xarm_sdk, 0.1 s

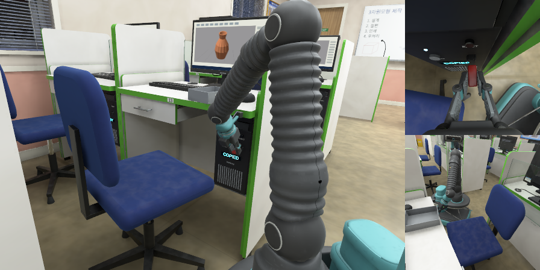R 50 -491 583, -43 -44 -79, -71 70 0, 18. Camera 334 397 954, -15 -93 -32, -99 15 4
arm.set_servo_cartesian([50.1, -491.4, 583.0, -179.8, -38.2, -134.8])
arm.set_gripper_position(158)

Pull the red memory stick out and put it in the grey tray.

arm.set_servo_cartesian([63.5, -477.5, 583.5, -180.0, -37.9, -134.8])
arm.set_gripper_position(0)
